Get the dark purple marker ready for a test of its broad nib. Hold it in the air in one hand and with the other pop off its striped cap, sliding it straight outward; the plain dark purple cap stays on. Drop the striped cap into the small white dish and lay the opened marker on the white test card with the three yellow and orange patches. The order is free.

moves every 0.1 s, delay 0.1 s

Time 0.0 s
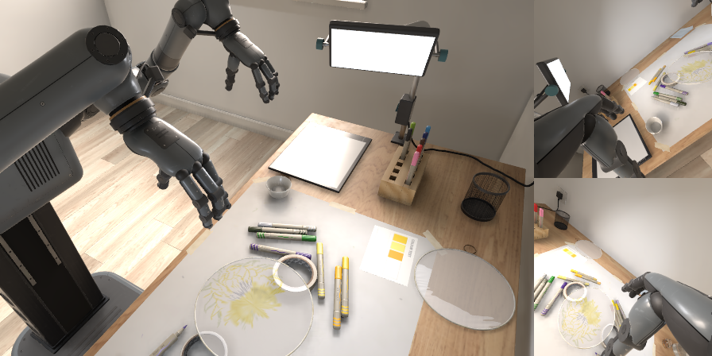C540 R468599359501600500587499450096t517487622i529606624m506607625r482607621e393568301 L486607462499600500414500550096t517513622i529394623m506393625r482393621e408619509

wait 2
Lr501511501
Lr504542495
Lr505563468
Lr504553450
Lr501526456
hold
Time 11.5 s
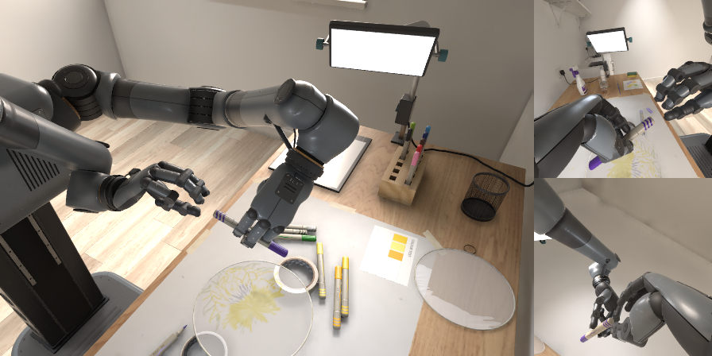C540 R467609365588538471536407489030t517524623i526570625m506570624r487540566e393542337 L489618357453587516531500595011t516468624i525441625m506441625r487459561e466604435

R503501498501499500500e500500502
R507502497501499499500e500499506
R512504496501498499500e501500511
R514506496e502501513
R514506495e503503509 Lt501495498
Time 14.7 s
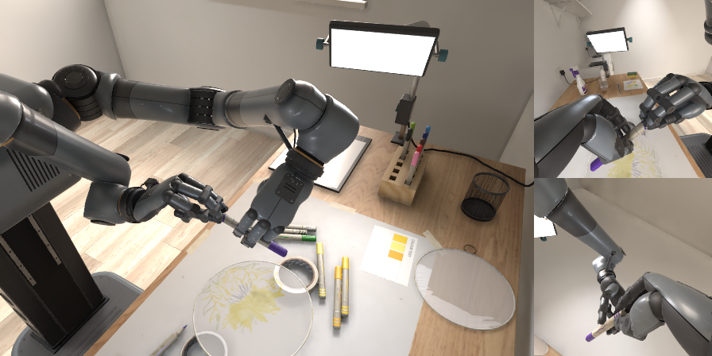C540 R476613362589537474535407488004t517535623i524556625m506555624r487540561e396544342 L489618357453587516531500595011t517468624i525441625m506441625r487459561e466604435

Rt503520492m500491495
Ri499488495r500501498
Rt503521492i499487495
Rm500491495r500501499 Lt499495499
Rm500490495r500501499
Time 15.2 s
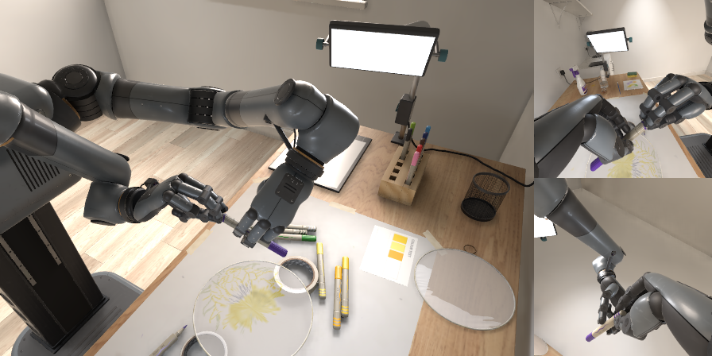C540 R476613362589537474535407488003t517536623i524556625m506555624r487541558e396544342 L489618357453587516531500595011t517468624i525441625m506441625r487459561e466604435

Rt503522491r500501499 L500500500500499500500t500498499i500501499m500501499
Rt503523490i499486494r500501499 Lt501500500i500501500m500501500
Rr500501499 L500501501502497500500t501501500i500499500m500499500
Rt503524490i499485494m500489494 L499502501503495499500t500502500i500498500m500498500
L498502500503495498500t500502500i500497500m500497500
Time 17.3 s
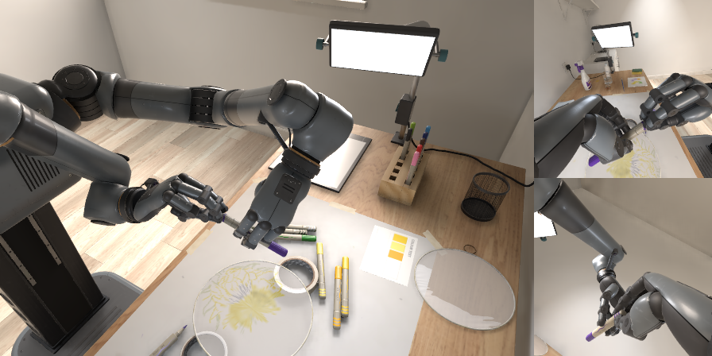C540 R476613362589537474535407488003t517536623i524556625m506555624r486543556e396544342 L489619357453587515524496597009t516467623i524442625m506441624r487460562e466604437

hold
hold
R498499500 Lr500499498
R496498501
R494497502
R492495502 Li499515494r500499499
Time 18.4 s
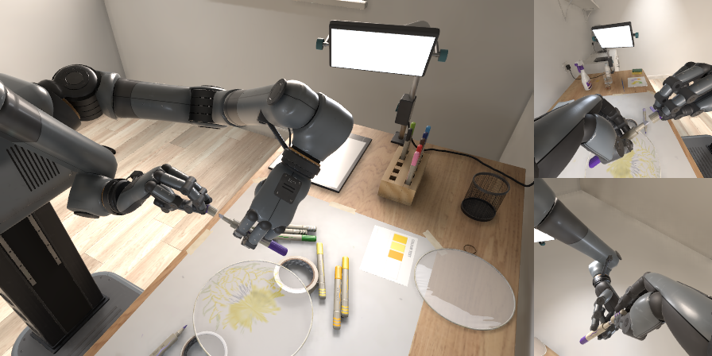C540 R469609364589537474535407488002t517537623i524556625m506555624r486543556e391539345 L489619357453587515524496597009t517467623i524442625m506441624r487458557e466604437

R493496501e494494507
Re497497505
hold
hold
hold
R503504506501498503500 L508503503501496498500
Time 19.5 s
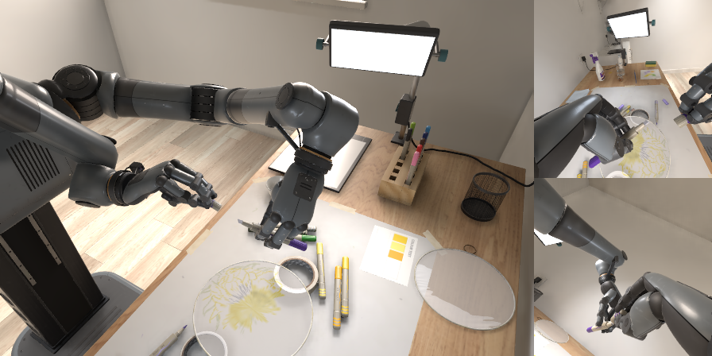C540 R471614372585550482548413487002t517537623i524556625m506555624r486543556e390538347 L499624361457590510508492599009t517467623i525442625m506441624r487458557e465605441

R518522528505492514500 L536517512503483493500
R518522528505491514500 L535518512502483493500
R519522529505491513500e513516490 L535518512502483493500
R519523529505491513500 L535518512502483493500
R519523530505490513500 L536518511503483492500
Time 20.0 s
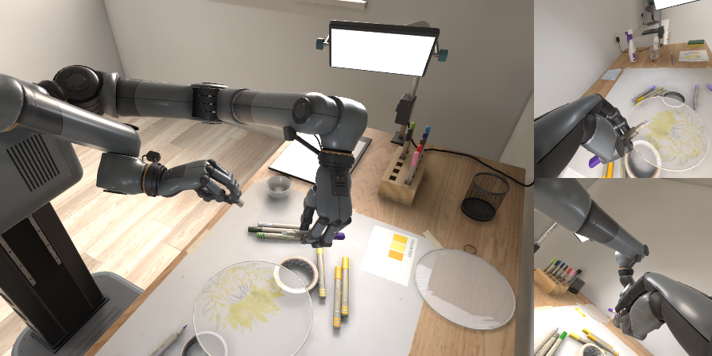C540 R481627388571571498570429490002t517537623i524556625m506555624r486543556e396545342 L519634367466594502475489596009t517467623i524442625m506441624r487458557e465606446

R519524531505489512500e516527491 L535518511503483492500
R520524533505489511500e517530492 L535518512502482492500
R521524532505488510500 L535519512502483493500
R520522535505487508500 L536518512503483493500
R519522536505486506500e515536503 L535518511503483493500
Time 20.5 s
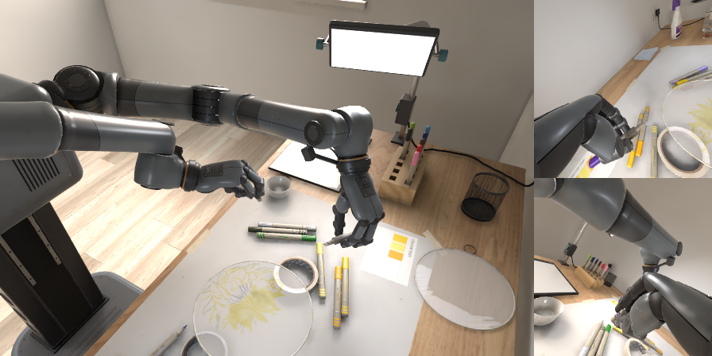C540 R491640405552584517585447500002t517537623i524556625m506555624r486543556e405558341 L538645374478598498444490582009t517467623i524442625m506441624r487458557e464608447

R517520534505486501500e513538501 L534518510502483492500
R515517531505486497500e510536503 L533518509502483493500
R510512526504489496500 L527514508502487494500
R507508518503492496500 L519510505502491495500
R504505514502493497500e504524495 L514508504501492496500
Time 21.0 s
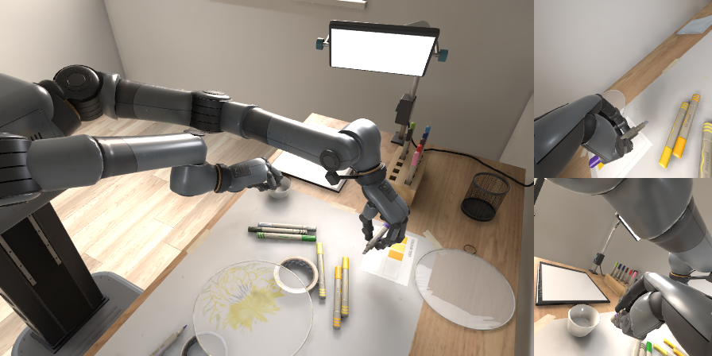C540 R499650423544583535584448516002t517537623i524556625m506555624r486543556e411576344 L557654380491600498422494562009t517467623i524442625m506441624r487458557e465609441

R501506517502493497500t503523491i499483492e504548480 L514508504501492497500
R505508517502493497500 L515512504501492497500
R510513518503493496500e494582489 L516521503502492496500
R509516522503493496500e490581500 L514526504501492496500
R509520515502496497500e489557513 L508525503501494497500
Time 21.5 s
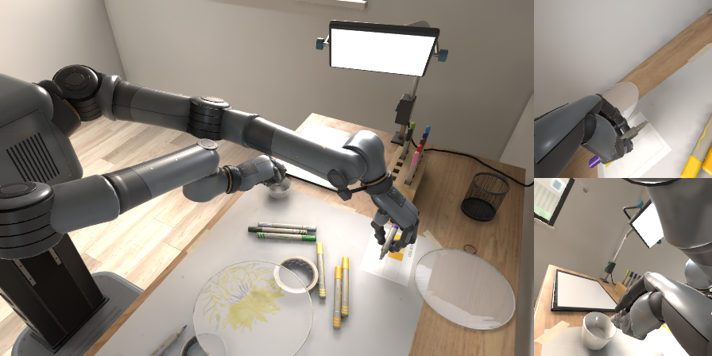C540 R501653434543579543578443526002t517536623i524555624m506554624r486543556e412599340 L565661382497600499413498550009t517467623i524442625m506441624r487458557e464610433

R504517514501498498500e493529519 L503520501
R501511510e495516513 L500513501500499499500
R500507505 L499508500500499500500
hold
hold
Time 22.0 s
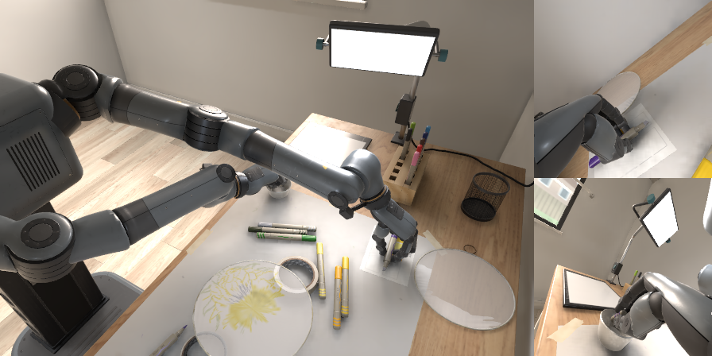C540 R504661440544577546576441527002t517536623i524555624m506554624r486543556e408616346 L567670383500600500410500544009t517467623i524442625m506441624r487458557e463613428

hold
R500500501
hold
hold
Rt502515495i499490496m500493497 Lt502483495i499509497m500508497
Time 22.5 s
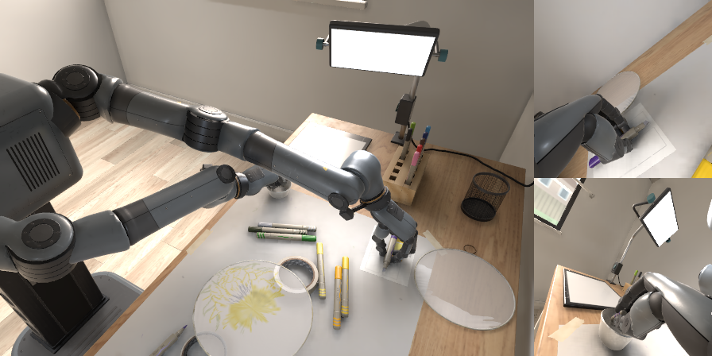C540 R504661440544577546576440527002t517536623i524555624m506554624r486543556e408617346 L567670383500600500410500544009t517467623i524442625m506441624r487458557e463612428

R500499500t500503499i500498499m500499499 L500499500t500497499i500502499m500501499
R500498500t500499500i500501500m500501500 L500498500t500501500i500499500m500499500
Rt500499500i500501500m500502500 L500496500t500501500i500498500m500499500
R499498500t500498500i500501500m500502500 L500491500t500501500i500498500m500498500
R499496500t500498500i500502500m500503500 L500485500t500502500i500498500m500498500
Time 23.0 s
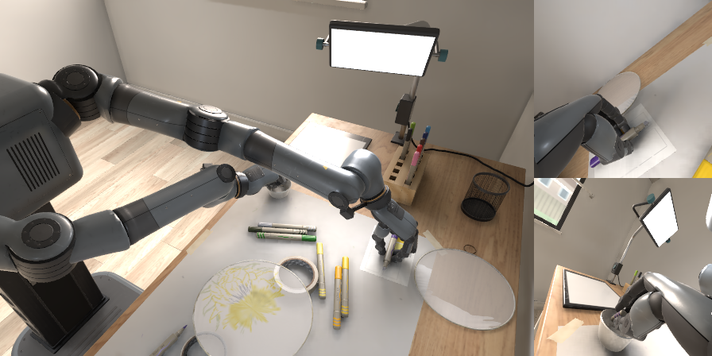C540 R504661440544577546576440527007t517534623i524558625m506556624r486543556e408616346 L567669383500600500410500544014t517470624i525440625m506440625r487458557e463612428

R497492497t500493500i501508499m500509500r500499503 L499477502t500507500i501492500m500492500r500501503
R495487494t500492500i501510499m500511500r500499505 L498469504t500506500m500493500r500501505
R490480487t500495500i501507500m500507500r500499505 L496464510t500503500m500495500r500501505
R485474481t500499500r500499505 L494464513i500498500r500501506e502490530
R479473472r500499505e497489455 L494472512500500500500e502491525
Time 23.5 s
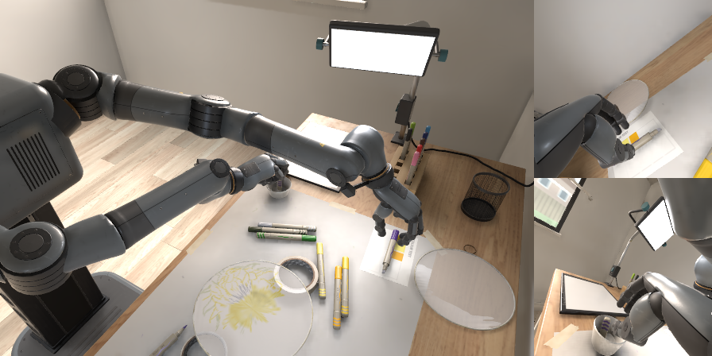C540 R501654436544577546576440527024t517526623i525567624m506567624r487542561e409615340 L566655386500600500410500544027t517475624i525432625m506432625r487459562e465610436

R474475467i500499500r500499505e492489450 L496482507r500500504
R472478463e489490452 L498492503r500500502
R474481465
R481486474
R488491485
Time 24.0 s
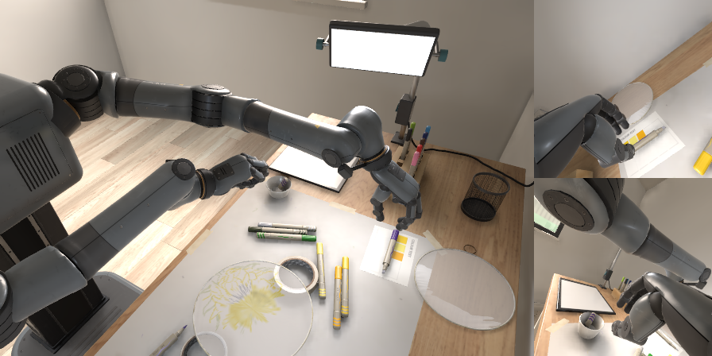C540 R488642418545577546575440527023t517527623i525566625m506567624r487540567e404610315 L565648389500600500410500544027t517475624i525432625m506432625r487460567e465607444

R495496493
hold
R500500500
hold
hold
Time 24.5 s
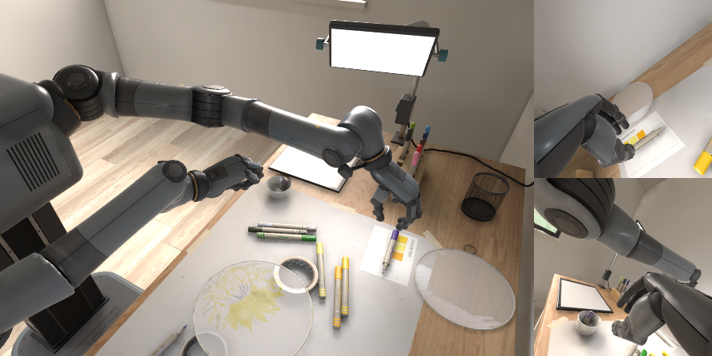C540 R486640416544577546576440527023t517527623i525566625m506567624r487540567e402608310 L565648389500600500410500544027t517475624i525432625m506432625r487460567e465607444

hold
hold
hold
hold
hold
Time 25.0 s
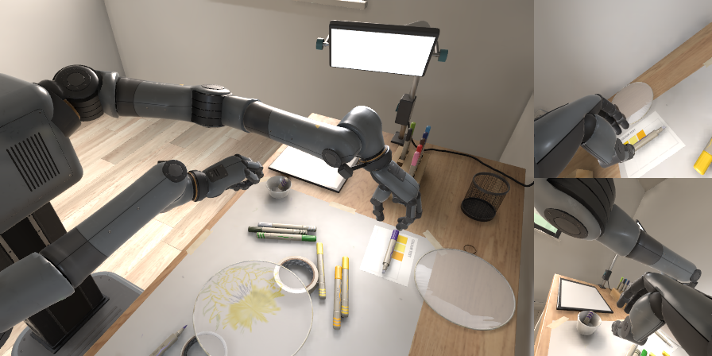C540 R486640416544577546576440527023t517527623i525566625m506567624r487540567e402608310 L565648389500600500410500544027t517475624i525432625m506432625r487460567e465607444

done
